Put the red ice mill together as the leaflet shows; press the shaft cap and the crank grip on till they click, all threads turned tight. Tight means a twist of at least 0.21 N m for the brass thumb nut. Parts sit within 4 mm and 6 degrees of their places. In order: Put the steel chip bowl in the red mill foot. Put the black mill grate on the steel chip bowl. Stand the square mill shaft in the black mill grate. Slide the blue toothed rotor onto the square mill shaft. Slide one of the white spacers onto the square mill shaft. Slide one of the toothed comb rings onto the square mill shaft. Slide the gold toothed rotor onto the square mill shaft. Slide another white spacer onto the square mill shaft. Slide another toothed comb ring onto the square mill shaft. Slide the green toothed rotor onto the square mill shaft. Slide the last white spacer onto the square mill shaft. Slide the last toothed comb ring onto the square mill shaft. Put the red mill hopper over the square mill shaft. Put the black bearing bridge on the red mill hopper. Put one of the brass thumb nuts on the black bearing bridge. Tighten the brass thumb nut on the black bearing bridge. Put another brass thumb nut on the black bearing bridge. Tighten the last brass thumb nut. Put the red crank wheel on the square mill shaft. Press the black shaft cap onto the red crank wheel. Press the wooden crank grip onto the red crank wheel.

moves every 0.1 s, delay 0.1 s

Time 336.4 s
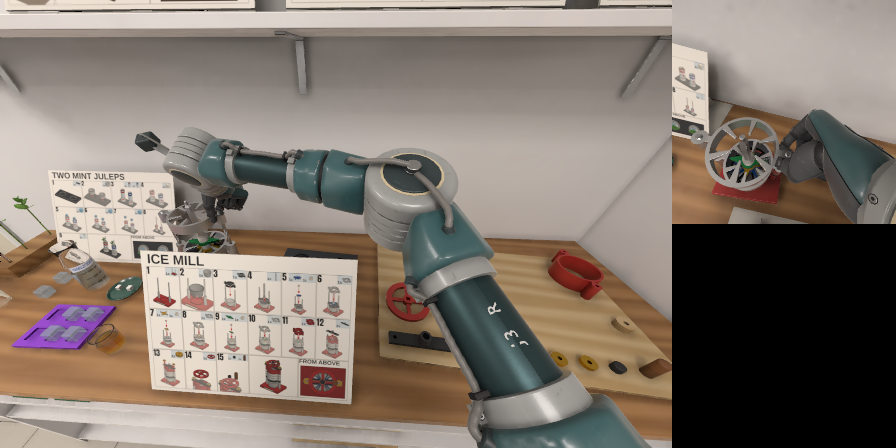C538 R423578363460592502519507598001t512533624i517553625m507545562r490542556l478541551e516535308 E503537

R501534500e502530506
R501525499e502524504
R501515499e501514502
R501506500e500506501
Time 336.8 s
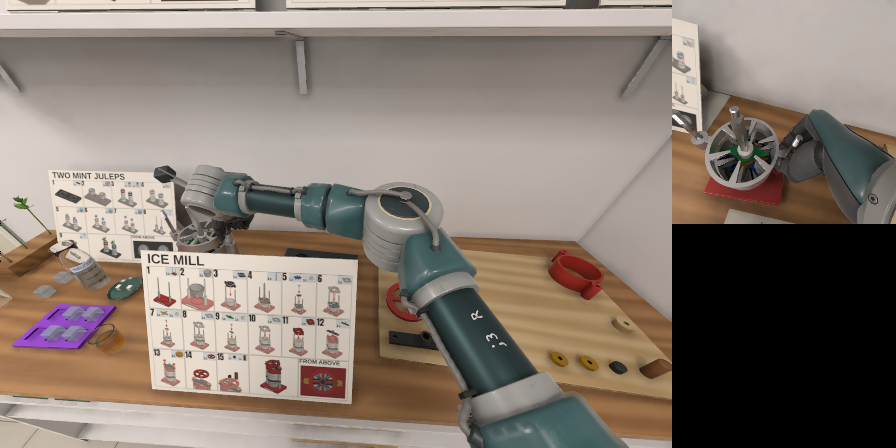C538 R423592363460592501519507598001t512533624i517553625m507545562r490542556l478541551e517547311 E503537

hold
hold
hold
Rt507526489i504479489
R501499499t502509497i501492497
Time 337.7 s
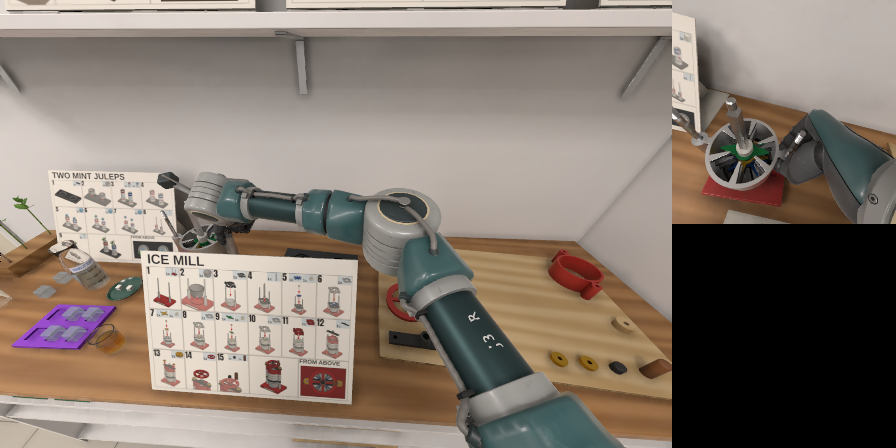C538 R423594363460592501519507598004t511530624i517554625m507545562r490542556l478541551e517548311 E503537

Rt501496500i499508500m500500502r500499501l500499501
Rt502492500i498515500r500497503l501498503
Rt503492500i498512500m500499507r500498506l501498505
Rt504493500m500497506
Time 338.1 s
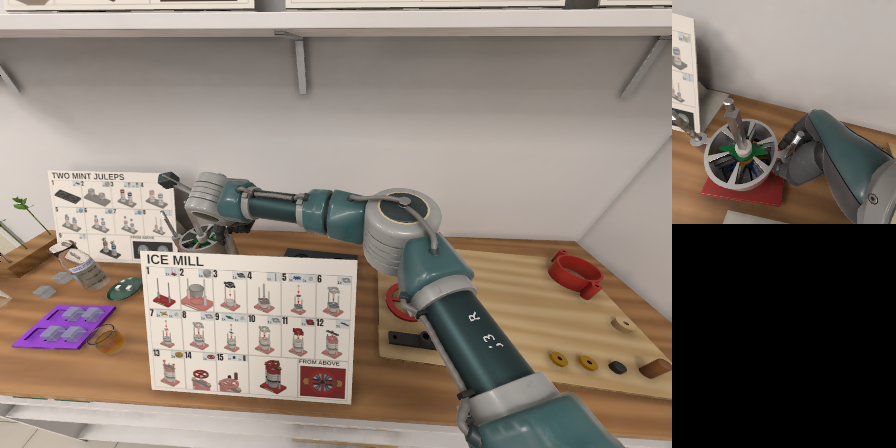C538 R423594363460592502519507598013t512526624i516562625m507545564r490541557l478540552e517548311 E503537

R501498499t504496500i500501500m500499507r500500503
R507492498t503498500m499501504r500500502l500500502
R516485498t503500501m499501504r500500502
R529479498500502500500t501502501r500500502l500500502
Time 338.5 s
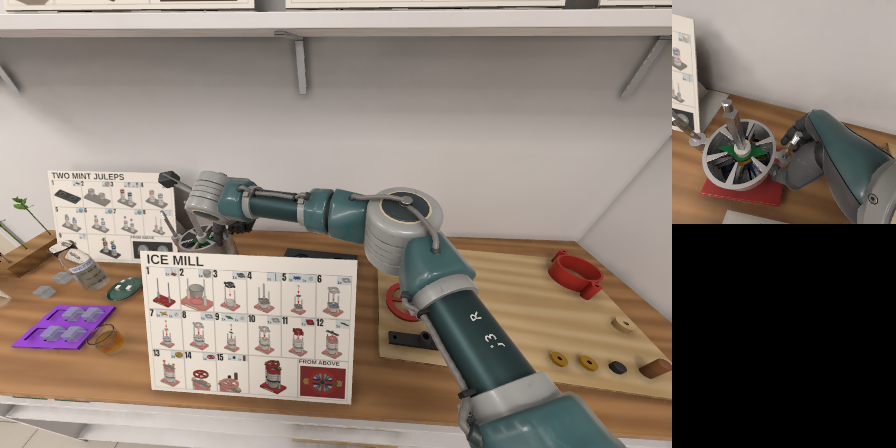C538 R424593363460592501519507598022t516520624i515569625m507543571r490540562l479539556e518548311 E503537

R540478499500503499500t499505500m500500502r500500502
R548481500501504500500r500500502l500500502e543487502
R552488501501506500500t498502500i500501501r500500502e546490500
R555497501500508500500i500501500e547495498
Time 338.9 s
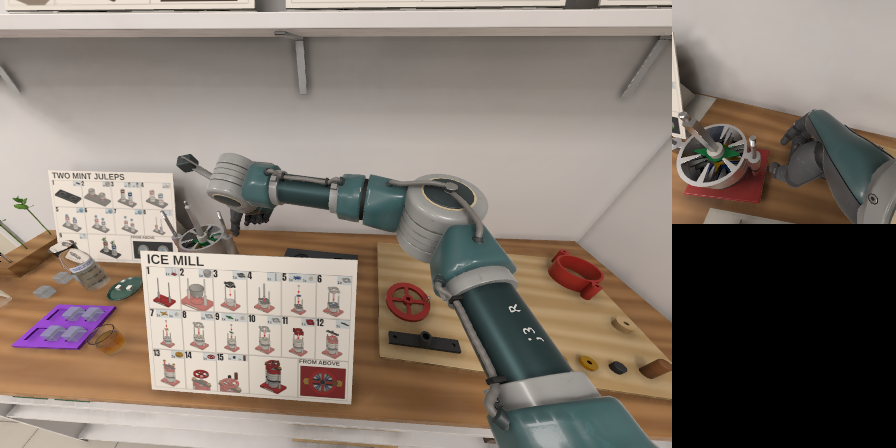C538 R439585363460592504523506597018t516523624i515569625m506544574r490540565l478539558e532543313 E503537

R556502501500510499500e546500496
R557505502500510499500e545501494
R556506502500510499500e543502492
R556506502500510500500e542503490
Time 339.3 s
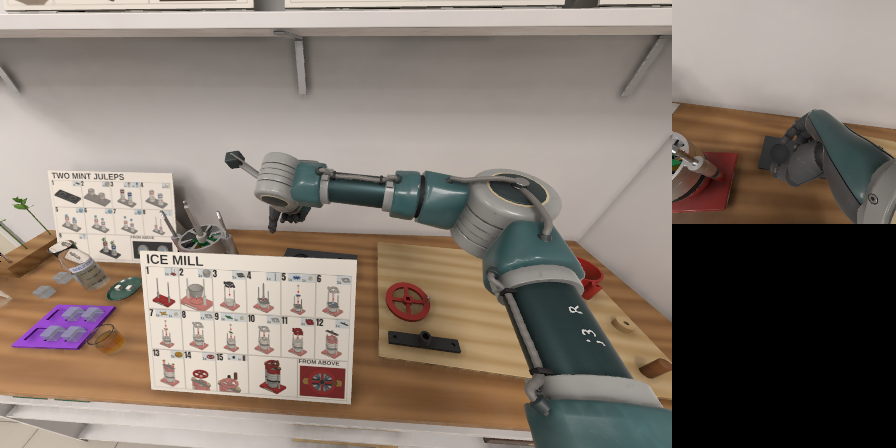C538 R462585364461592509535505594018t515523625i515570625m506544574r490540566l478539559e551541311 E503537

R556506502500511500500e541504488
R556506501500511499500e540504486
R556506500500510499500e539504484
R556505500500510499500e538504482
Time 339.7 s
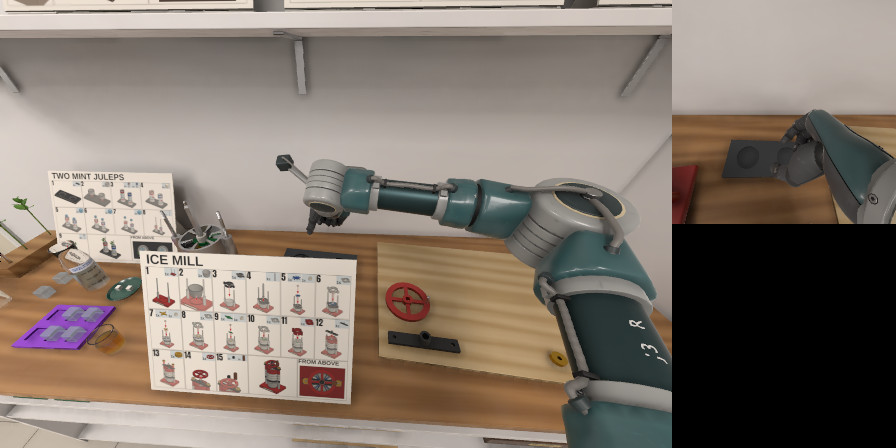C538 R485587366462591515549505587018t515523625i515570625m506544574r490540566l478539559e568543306 E503537

R556505500501510499500e537505480
R556506499501510499500e536506478
R556506499500510500500e533505477
R556505499500511500500e531504476
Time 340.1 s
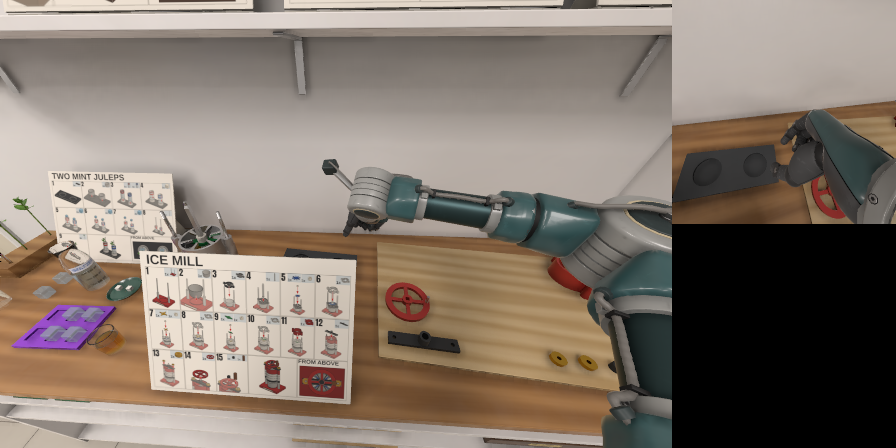C538 R509590366465591521560504580018t515523625i515570625m506544574r490540566l478539559e584544298 E503537

R556505498500511499500
R556506497500510499500
R556506497500510499500
R556505497501510499500e525506472
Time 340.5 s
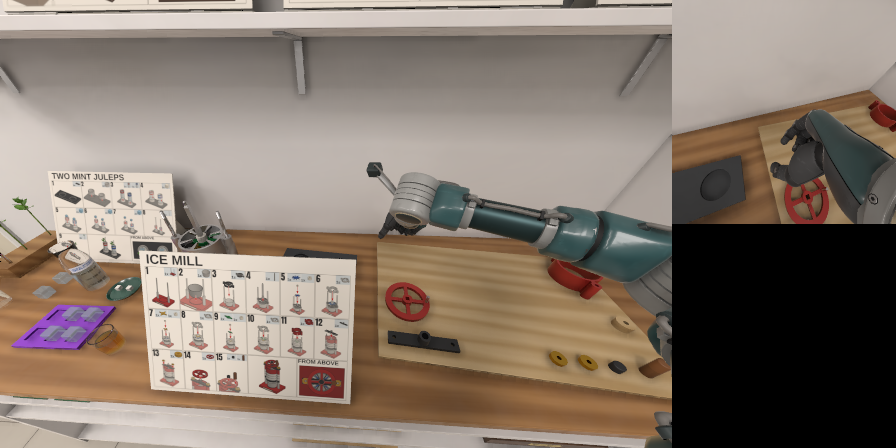C538 R532592366469591526572504570018t515523625i515570625m506544574r490540566l478539559e597547288 E503537

R555505496501510499500e522503472
R555505496500510499500e521505472
R556505495500511499500e519505472
R556505495500511499500
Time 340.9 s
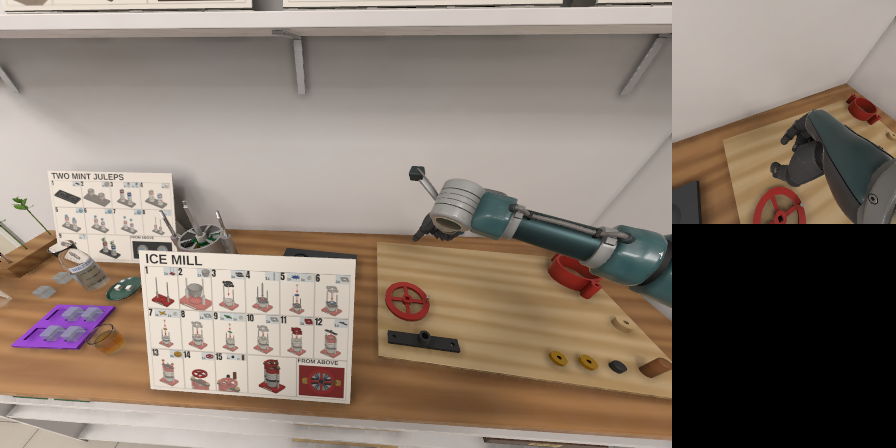C538 R556595365474591531581504559018t515523625i515570625m506544574r490540566l478539559e606549277 E503537

R556506494501510500500
R555505494501510500500
R556505493500510499500
R555505493500511499500e509502479
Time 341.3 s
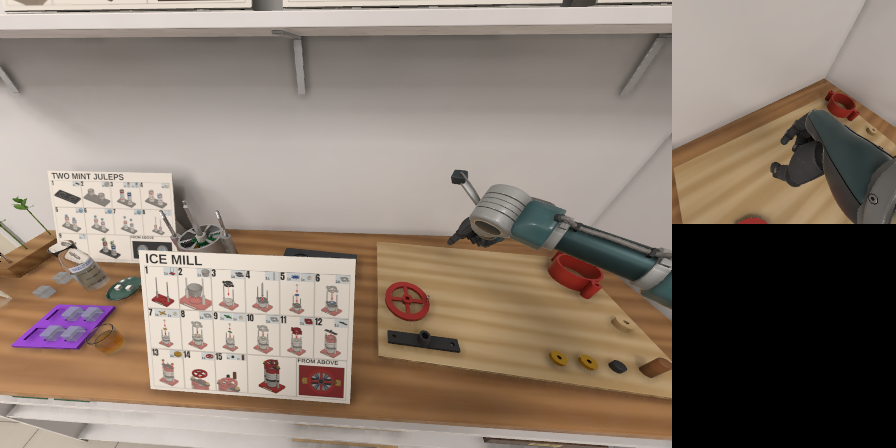C538 R579597364478591535589503546018t515523625i515570625m506544574r490540566l478539559e612551266 E503537

R555506493500511499500
R555505493501510499500
R555506491500510499500
R555505491500511499500
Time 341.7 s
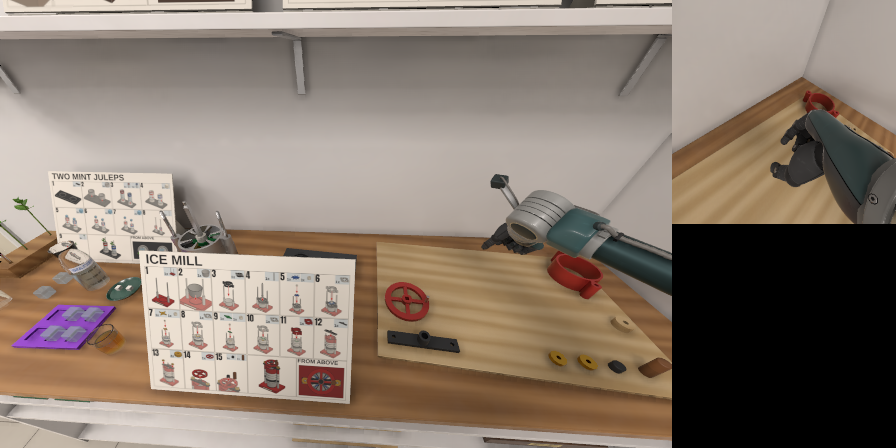C538 R603600362484591538594502533018t515523625i515570625m506544574r490540566l478539559e616553257 E503537

R555505491500511499500
R555506490501510499500
R555505490501510499500e502501491
R555505489500511499500e501500496
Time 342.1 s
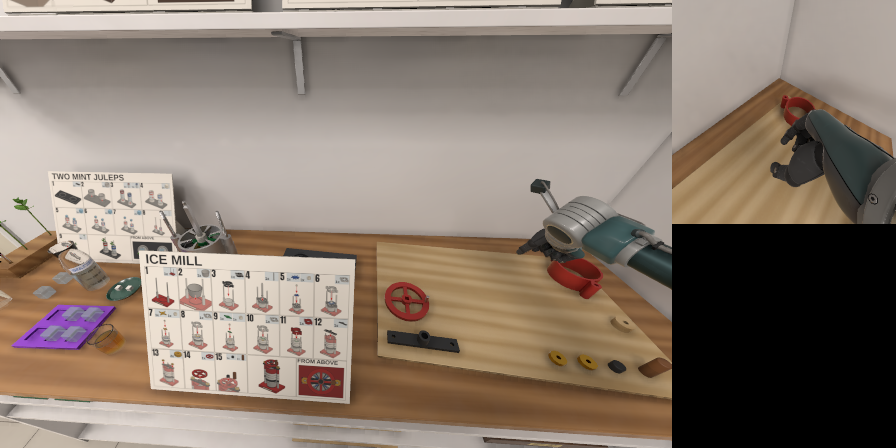C538 R626603358491591539598502519018t515523625i515570625m506544574r490540566l478539559e618555252 E503537

R554505489500511499500
R554506489500511499500
R554505489500511499500
R553507489500510499500
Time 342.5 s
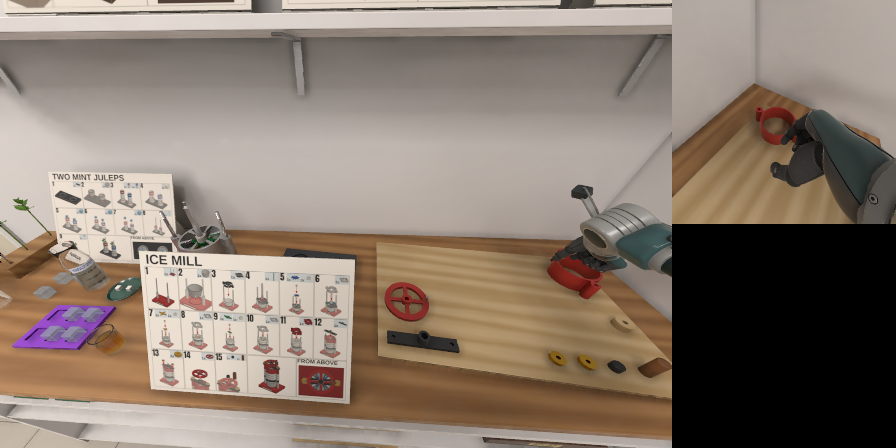C538 R649605355497591540600501504018t515523625i515570625m506544574r490540566l478539559e618556251 E503537

R551509489501510499500e497501512
R540517491501508499500e497503514
R526524494500506499500e496505514
R512528496
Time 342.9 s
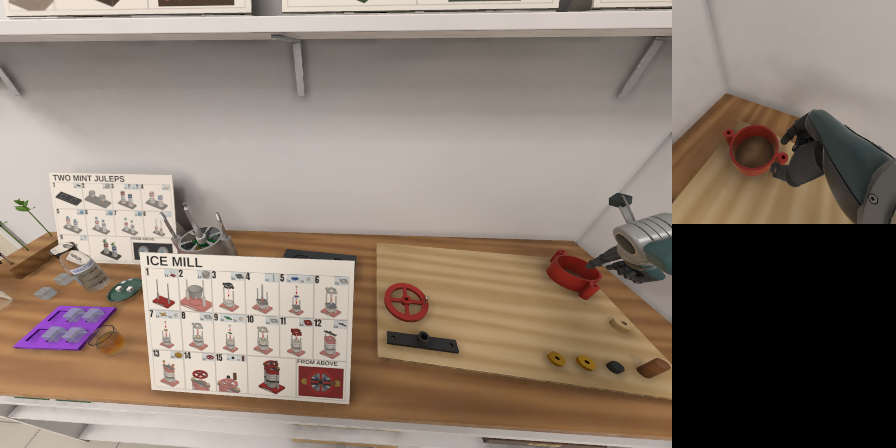C538 R670611351503591541600501490018t515523625i515570625m506544574r490540566l478539559e617557254 E503537

R504522498
R499513498
hold
hold
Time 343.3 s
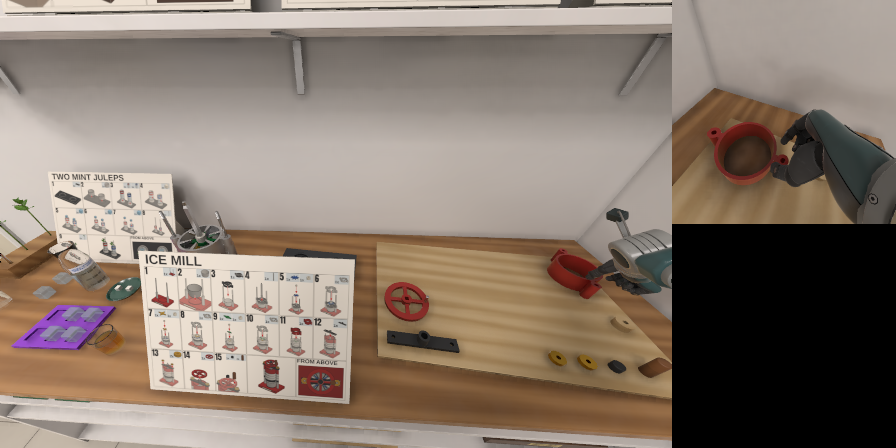C538 R674619350505591540599500488018t515523625i515570625m506544574r490540566l478539559e616559257 E503537

hold
hold
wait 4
R497499499
hold
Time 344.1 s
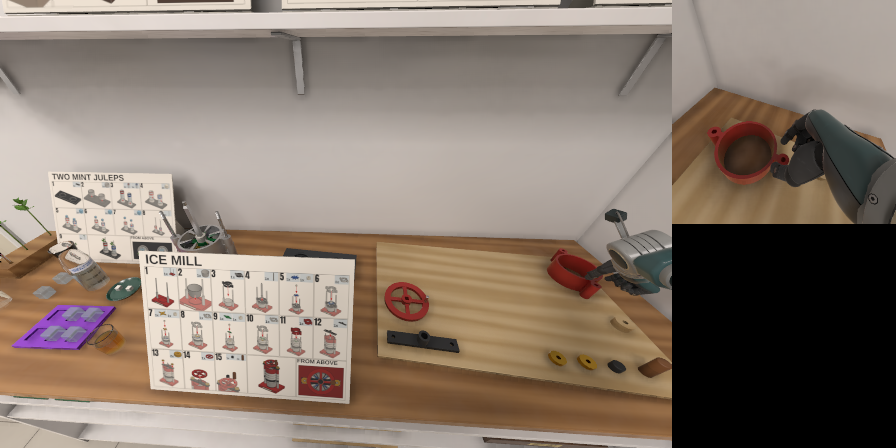C538 R674619350505591540599500488018t515523625i515570625m506544574r490540566l478539559e616559257 E503537

hold
R499498498
hold
R499500499
R499506498500501499500
R499513497
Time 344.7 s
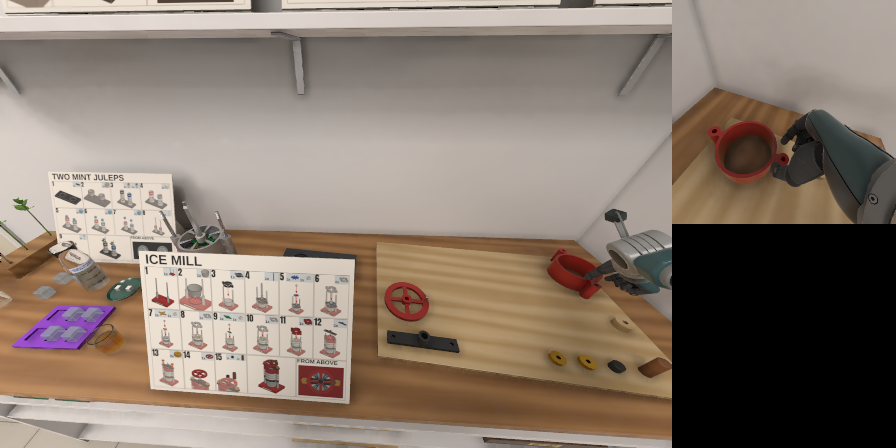C538 R674619350505591540599500488018t515523625i515570625m506544574r490540566l478539559e616559257 E503537

R498516498
R498514499
R498508499
R499502498
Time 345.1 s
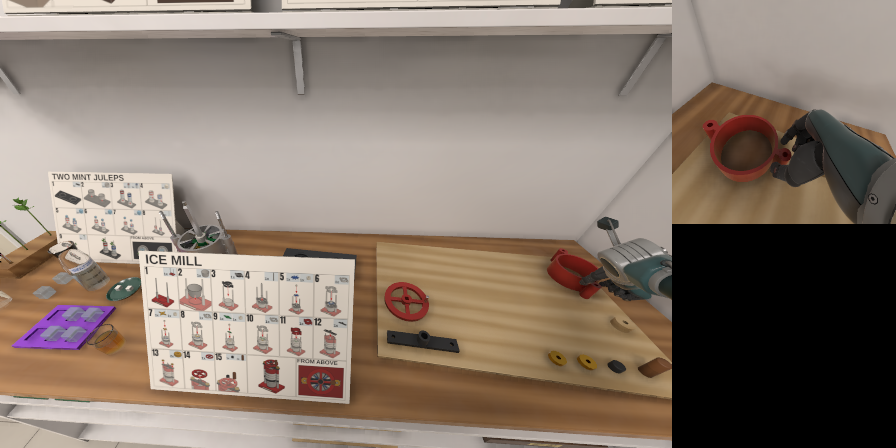C538 R673625350506591540599499487018t515523625i515570625m506544574r490540566l478539559e615561258 E503537

hold
Rt500504500i500499501
Rt500506500i500497501
Ri500496500
R499499499t500505500i500493500
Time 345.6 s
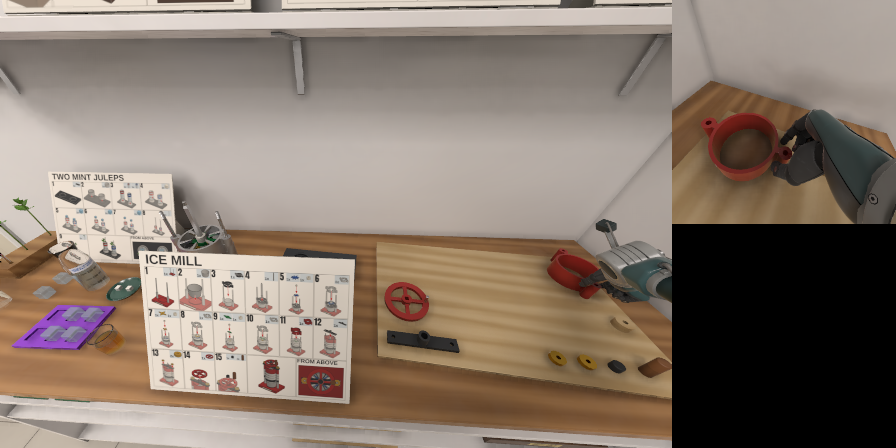C538 R674626350506591540599499487015t515527625i515570626m506544574r490540566l478539559e615561258 E503537

Rt500505500i500493500
Ri500494500
Rt500500499i500493500
Rt500499500i501493500
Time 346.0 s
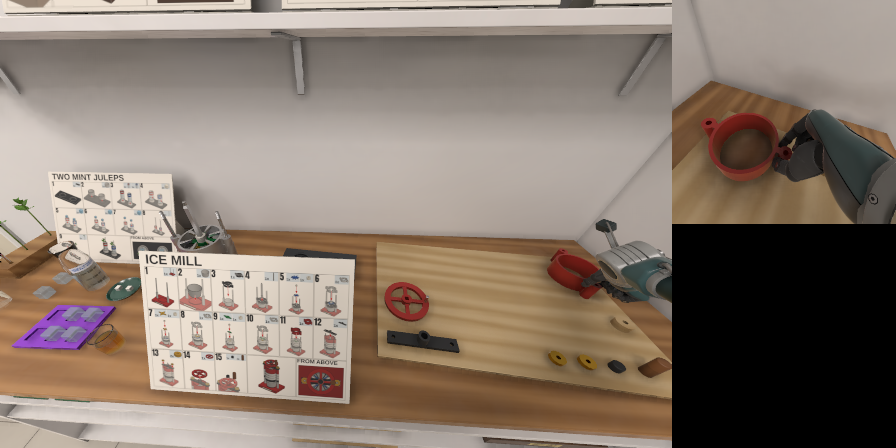C538 R674626350506591540599499487006t515532625i516562626m506544574r490540566l478539559e615561258 E503537

Rt500506498i501494498
Rt501517495i502487494m500500497r500500497l501500498
Rt502520494i503486494
Ri503485494m500500497r500500497l501501497
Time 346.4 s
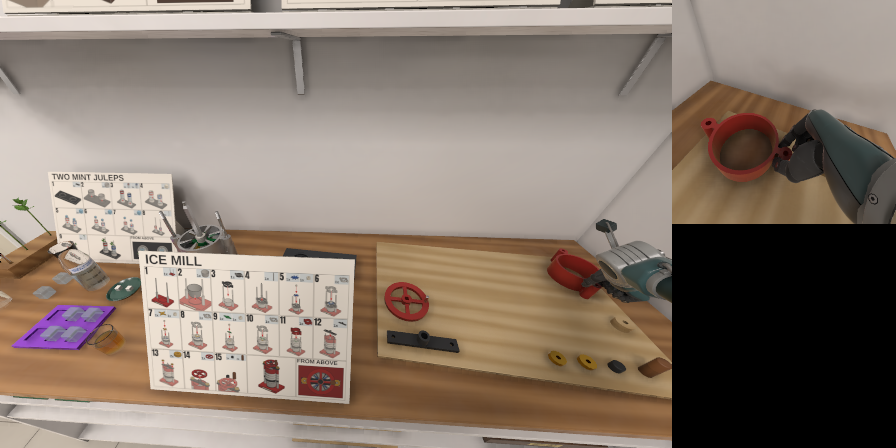C538 R674626350506591540599499487004t515532624i516558626m506544574r490540566l478539559e615561258 E503537

Ri503485494m500500497r500500497
Rt502518493i503480491m500500497r500500497l501500498
R498499499t502522491i503477489m500500497r500500497l500500498
Rt502525489i502474487m500500497r500500497l500500498
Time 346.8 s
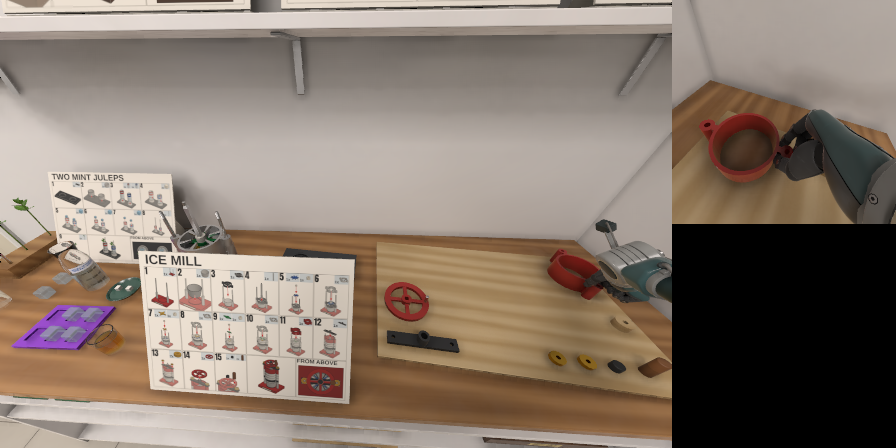C538 R674627349506592540599499487000t517536624i519558625m506544569r490540562l479540556e615561258 E503537

Rt504523491i499477489m500500497l500500498
Rt506514495i501484493m500500497r500501497l500501498
Rt506512496i502486495m500500497l500501498
R499497498t507516494i503483493m500500497l500501498
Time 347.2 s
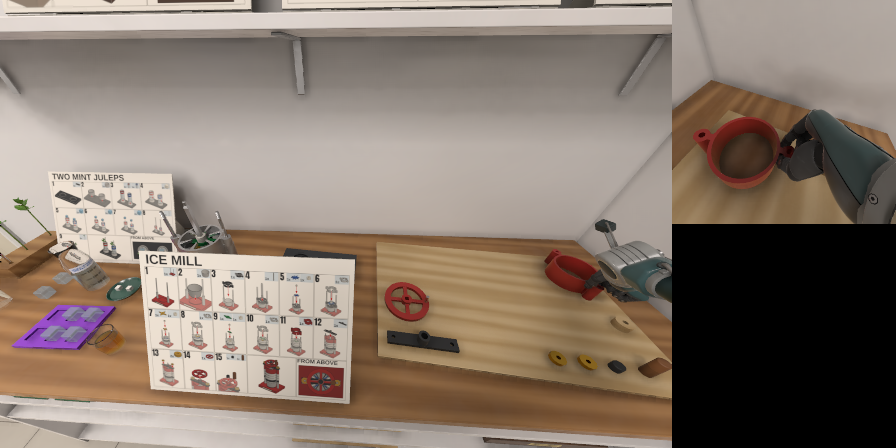C538 R674626350506592540599499487000t512537623i516557625m506544566r490540558l479540553e615561258 E503537

R499493499t506513496i502486495m500501498r499501499
R499486499t506517494i503482493l500501499
R499481499501500499500t506520492i503479490r500502499
R498478498t506524490i503476488
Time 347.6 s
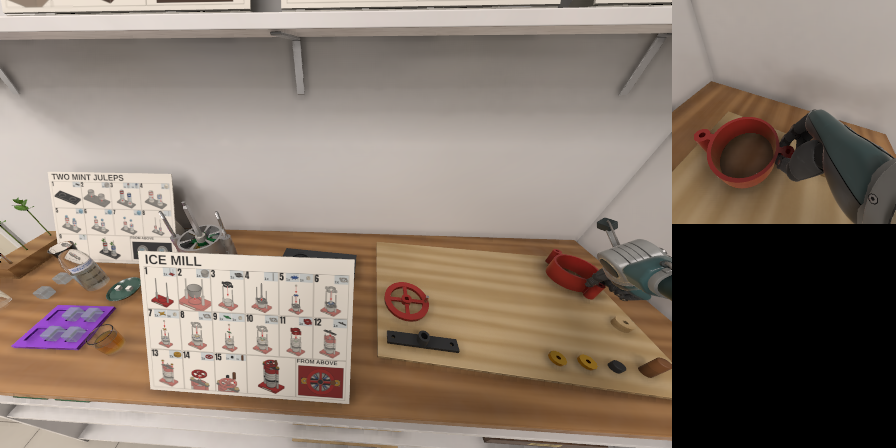C538 R673625350506592540599499487000t513536623i518558625m506545563r490541557l478541551e615561258 E503537

R498481499501500500500t506527488i503473486
R498487499t508530486i506470484
Rt508531485i507468483
hold
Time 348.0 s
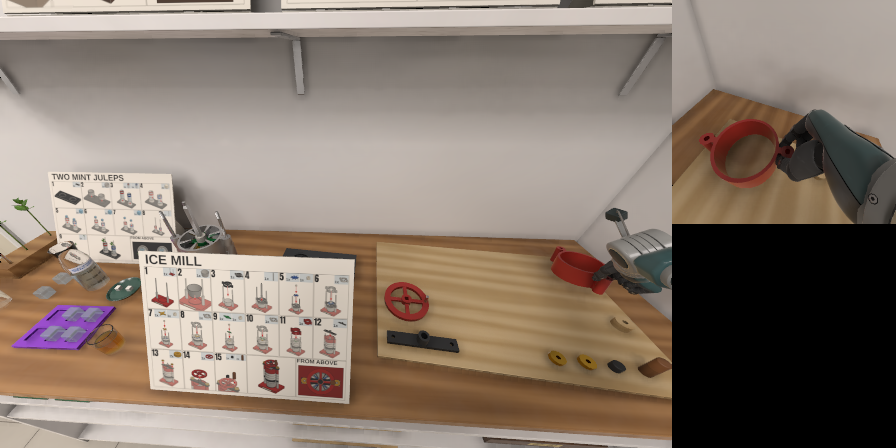C538 R673618350506591540599499487000t512536623i516557625m506545563r490543556l478542551e616559256 E503537

hold
hold
R498487499
R496474499
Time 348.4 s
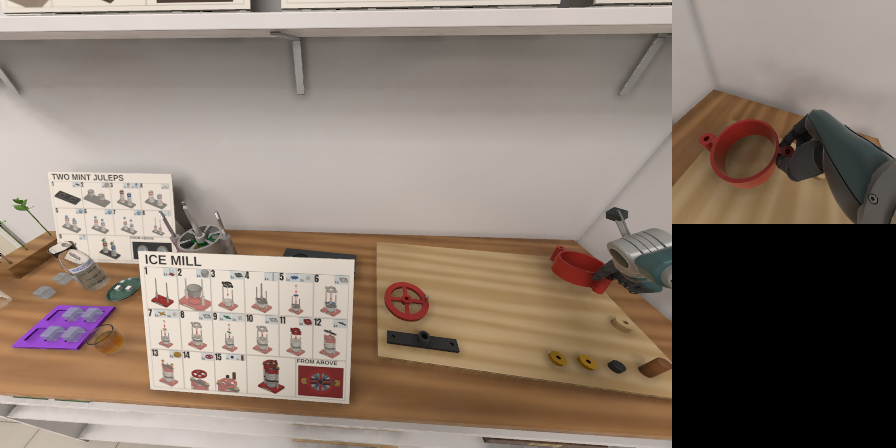C538 R673618349506591540599499487000t512536623i516557625m506545563r490543556l478542551e616559256 E503537

R487462500502499500500
R476458501502498500500e502489492
R462461504501496500500e502488492
R452468505501496500500
